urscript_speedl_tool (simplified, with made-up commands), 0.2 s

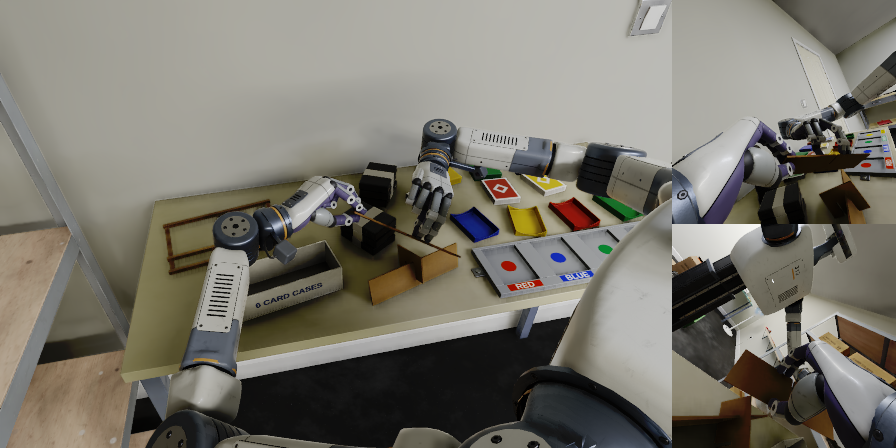R 140 539 633, -42 70 -58, 9 -60 -79, 39, tips 15 19 124, 24 72 125, 6 75 125, -10 42 56, -22 41 51. L 18 490 637, 73 60 33, -36 75 -55, 0, tips 15 -37 125, 24 -52 126, 7 -53 126, -10 -40 66, -21 -39 59. Base. Camera 671, -2 63 78, 100 3 0

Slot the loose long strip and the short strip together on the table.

right: speedl(in_tool([-0.001, 0.003, -0.001, 0.00, 0.00, 0.00]), a=5)
right: rq_move(190)
right: set_thumb([0.000, 0.000, 0.000])
right: set_index([0.000, 0.000, 0.000])
right: set_middle([0.000, 0.000, 0.000])
right: set_ring([0.000, 0.000, 0.000])
right: set_little([0.000, 0.000, 0.000])
left: speedl(in_tool([0.000, 0.000, 0.000, 0.00, 0.00, 0.00]), a=5)
left: rq_move(255)
left: set_thumb([0.005, -0.037, -0.015])
left: set_index([-0.008, 0.016, -0.010])
left: set_middle([-0.004, 0.012, -0.013])
left: set_ring([0.000, 0.000, -0.007])
left: set_little([0.000, 0.000, 0.000])
set_base([0.000, 0.000, 0.00])
